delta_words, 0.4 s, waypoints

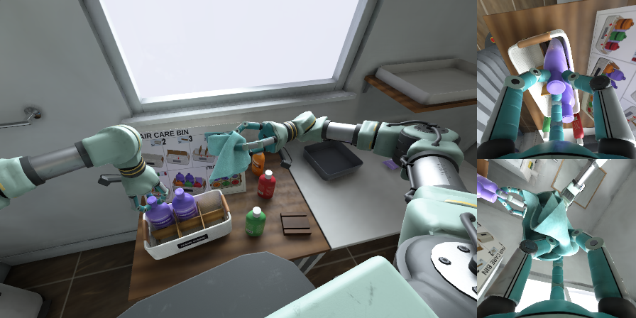R -2 353 386, -88 -7 -47, 6 -100 4, 12, tips 0 0 145, 15 12 150, -17 13 143. L -265 528 326, 0 100 -1, -59 0 81, 21, tips 0 18 146, 17 -9 146, -16 -9 146. Base. Head -23 46. Camera 723, 0 72 69, 100 0 0

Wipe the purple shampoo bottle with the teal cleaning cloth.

R right 0 tipaway 0 open 9t500524482i460474468m517487488 L up 11 cw 1 close 15t500482491i477513486m523513486 B500500500
